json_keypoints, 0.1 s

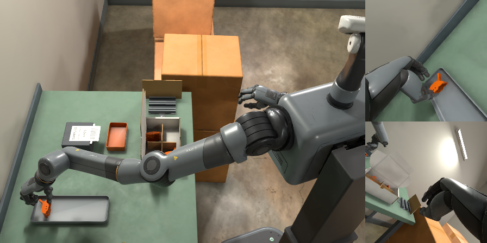R 420 35 204, 53 43 -73, 42 62 66, 14, tips 17 31 124, 25 62 124, 6 62 124, -13 40 67. L 330 846 81, -20 -3 -98, -39 -91 11, 37, tips 16 -20 123, 26 -74 125, 6 -74 125, -13 -40 66. Base. Camera -468 654 1332, 60 -24 -77, -35 -94 3
{"right": {"points": [356.9, -15.6, 292.6, 413.0, 24.7, 193.1, 427.4, 46.2, 215.9], "thumb": [16.9, 31.1, 123.6], "index": [24.9, 62.3, 124.4], "middle": [5.6, 62.0, 124.1], "ring": [-13.1, 40.3, 66.6]}, "left": {"points": [354.2, 850.0, 198.7, 318.8, 820.1, 84.3, 341.5, 872.5, 78.0], "thumb": [16.2, -20.1, 123.4], "index": [26.0, -74.1, 124.9], "middle": [5.6, -73.9, 124.7], "ring": [-13.1, -40.0, 66.2]}, "base": [0.0, 0.0, 0.000]}

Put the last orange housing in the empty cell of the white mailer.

{"right": {"points": [356.5, -15.6, 292.7, 412.7, 24.8, 193.2, 427.1, 46.3, 216.0], "thumb": [17.0, 31.2, 123.6], "index": [25.3, 61.7, 124.4], "middle": [5.6, 61.7, 124.0], "ring": [-13.3, 40.0, 66.0]}, "left": {"points": [355.4, 850.1, 196.6, 318.9, 820.3, 82.6, 341.7, 872.8, 76.1], "thumb": [16.3, -19.9, 123.4], "index": [25.7, -73.9, 124.1], "middle": [5.6, -74.5, 124.0], "ring": [-13.2, -40.0, 66.3]}}
